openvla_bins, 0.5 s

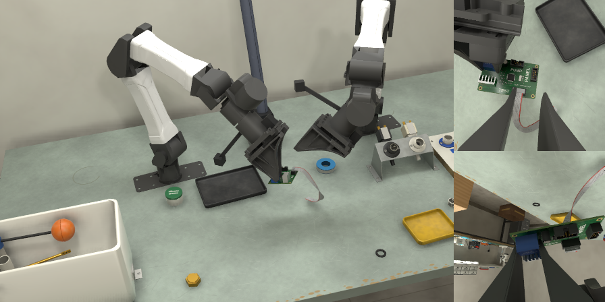R 111 56 1266, 70 71 2, 32 -35 88, 20. L 170 -15 1283, -55 71 44, 33 -30 89, 28. Camera 984, -8 -79 -61

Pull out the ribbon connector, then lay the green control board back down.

128 128 128 128 128 128 34 128 128 128 128 128 128 94
